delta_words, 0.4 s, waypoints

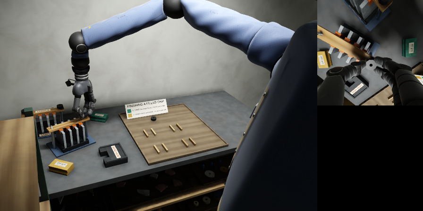R -326 653 1137, -1 100 0, 37 1 93, 20, tips 0 -22 176, 15 20 178, -15 21 178. Camera 1654, 3 46 89, 100 -5 0

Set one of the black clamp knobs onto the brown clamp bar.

R right 1 down 3 ccw 23 close 15t500513495i500490497m500490497
